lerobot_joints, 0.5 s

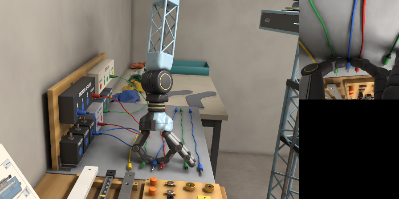R joints 4 77 21 95 -33 8 -127, 674 220 5, 3 29 -96, -94 33 7, 8, tips 0 -18 157, 30 123 158, 0 13 159, -30 123 158. Torso joints 839. Base. Camera 880 1143 529, -18 -94 -30, -98 18 4
{"j1.pos": 4.2, "j2.pos": 77.3, "j3.pos": 21.3, "j4.pos": 95.0, "j5.pos": -32.6, "j6.pos": 7.6, "j7.pos": -127.3, "grip.pos": 5, "thumb_x.pos": 0.0, "thumb_y.pos": -18.0, "thumb_z.pos": 156.7, "index_x.pos": 30.3, "index_y.pos": 123.2, "index_z.pos": 158.2, "middle_x.pos": 0.0, "middle_y.pos": 12.9, "middle_z.pos": 158.6, "ring_x.pos": -30.3, "ring_y.pos": 123.4, "ring_z.pos": 158.0, "t1.pos": 839.5, "forward.pos": 0.0, "left.pos": 0.0, "turn_left.pos": 0.0}

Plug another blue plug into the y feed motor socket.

{"j1.pos": 4.3, "j2.pos": 77.6, "j3.pos": 21.4, "j4.pos": 94.8, "j5.pos": -32.6, "j6.pos": 7.8, "j7.pos": -127.4, "grip.pos": 0, "thumb_x.pos": 0.0, "thumb_y.pos": 5.6, "thumb_z.pos": 141.9, "index_x.pos": 30.3, "index_y.pos": 111.0, "index_z.pos": 167.7, "middle_x.pos": 0.0, "middle_y.pos": -21.8, "middle_z.pos": 132.3, "ring_x.pos": -30.3, "ring_y.pos": 108.2, "ring_z.pos": 169.3, "t1.pos": 839.2, "forward.pos": 0.1, "left.pos": 0.0, "turn_left.pos": 0.0}
